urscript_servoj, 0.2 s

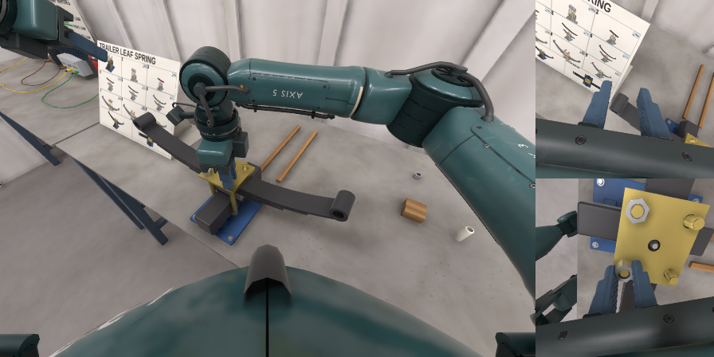R joints 91 1 -85 87 -89 95 4, 399 80 156, 0 0 -100, 99 -13 0, 18. L joints 91 70 -61 106 -102 74 26, 543 334 351, 74 -14 -66, -18 -98 0, 32. Torso joints 405. Base. Head 0 48. Camera 107 -1 481, 67 0 -74, 0 -100 0
servoj([1.5952, 0.0230, -1.4914, 1.5254, -1.5484, 1.6541, 0.0671]) # right
rq_move(213) # right
servoj([1.5865, 1.2187, -1.0658, 1.8575, -1.7868, 1.2941, 0.4518]) # left
rq_move(180) # left
set_torso([0.405])
set_base([0.000, 0.000, 0.0000])
set_head([-0.0015, 0.8386])

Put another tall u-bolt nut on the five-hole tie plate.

servoj([1.5973, 0.0169, -1.4968, 1.5146, -1.5460, 1.6483, 0.5598]) # right
rq_move(254) # right
servoj([1.5854, 1.2181, -1.0664, 1.8542, -1.7863, 1.2926, 0.4494]) # left
set_base([0.000, 0.000, -0.0002])
set_head([-0.0017, 0.8363])
